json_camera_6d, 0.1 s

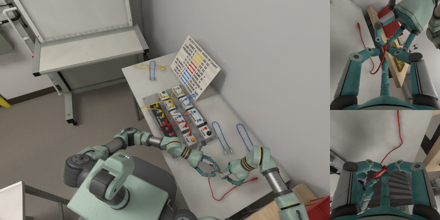R 302 337 884, -36 64 68, -24 64 -73, 12, tips 0 -16 132, 11 7 131, -11 6 130. L 251 299 887, 87 49 -10, 14 -43 -89, 29, tips 0 22 147, 20 -11 147, -20 -11 147. Base. Camera 1044, 0 -57 -82
{"right": {"position": [0.302, 0.337, 0.884], "rotation": [0.903, 0.423, 0.079, -0.238, 0.645, -0.726], "gripper": 0.012, "thumb": [0.000, -0.016, 0.132], "index": [0.011, 0.007, 0.131], "middle": [-0.011, 0.006, 0.130]}, "left": {"position": [0.251, 0.299, 0.887], "rotation": [0.482, -0.757, 0.442, 0.138, -0.432, -0.891], "gripper": 0.029, "thumb": [0.000, 0.022, 0.147], "index": [0.020, -0.011, 0.147], "middle": [-0.020, -0.011, 0.147]}, "base": [0.000, 0.000, 0.000]}

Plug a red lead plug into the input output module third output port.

{"right": {"position": [0.303, 0.337, 0.884], "rotation": [0.903, 0.422, 0.080, -0.238, 0.645, -0.726], "gripper": 0.000, "thumb": [0.000, -0.009, 0.127], "index": [0.010, 0.001, 0.129], "middle": [-0.011, 0.003, 0.130]}, "left": {"position": [0.260, 0.303, 0.886], "rotation": [0.490, -0.753, 0.440, 0.137, -0.432, -0.891], "gripper": 0.029, "thumb": [0.000, 0.022, 0.147], "index": [0.019, -0.012, 0.147], "middle": [-0.020, -0.011, 0.147]}, "base": [0.000, 0.000, 0.001]}
